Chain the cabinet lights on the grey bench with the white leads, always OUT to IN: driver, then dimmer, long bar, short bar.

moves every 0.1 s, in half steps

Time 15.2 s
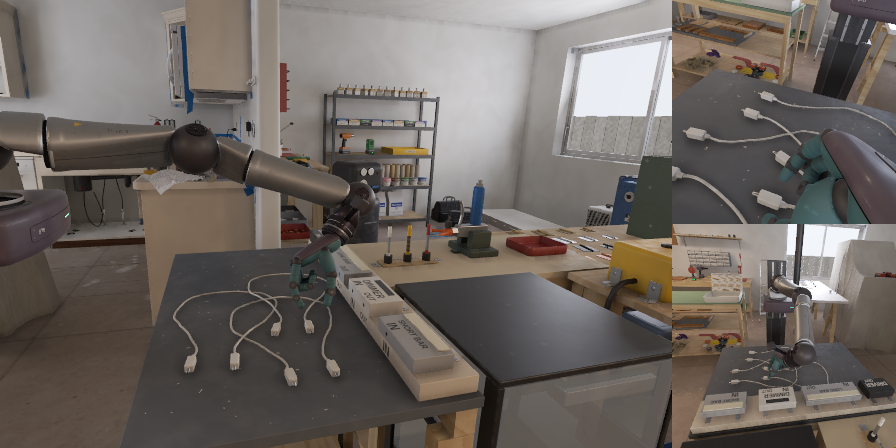C514 R491585434511588454403500477022t515521624i515572625m506543574r490540566l478539560e428516462

R497498497
R495496494
hold
hold
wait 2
R489522494t500505500i500497500
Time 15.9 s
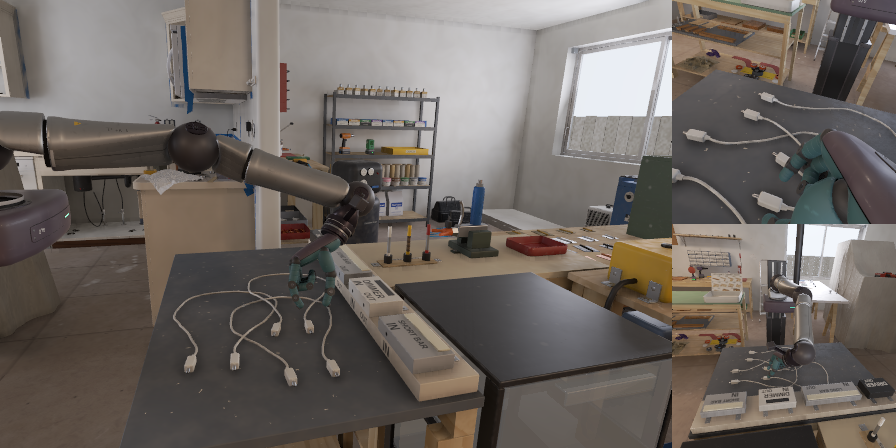C514 R490585434511588454403500477021t515522624i515572625m506543574r490540566l478539560e427515462

R484544491
R481556490t500505500i500497500
R489548494500498500500t500504500i500497500
R495530497t500503500i500497500
R499516499t499503500i499497500
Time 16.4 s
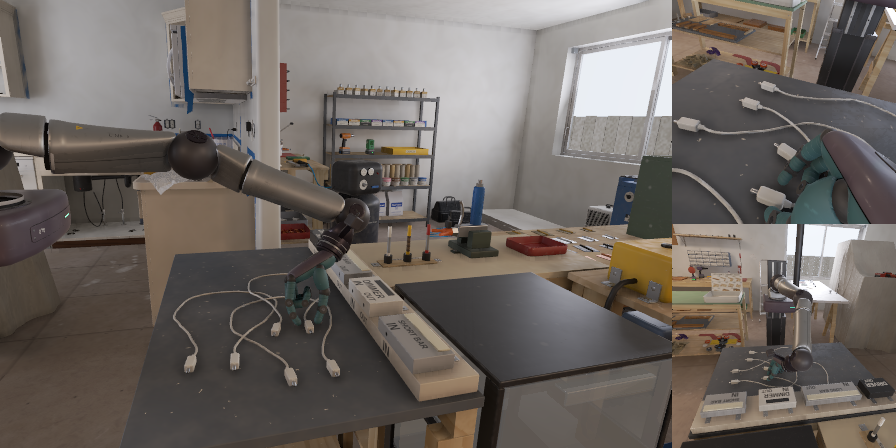C514 R488594433511588454403500476012t515528624i516568625m506543574r490540566l478539560e427519463

R497508497t499503500i499497500
Rt500503500i500496500
Rt500504500i500496500
Rt500504500i500496500
Rt500504500i500496500
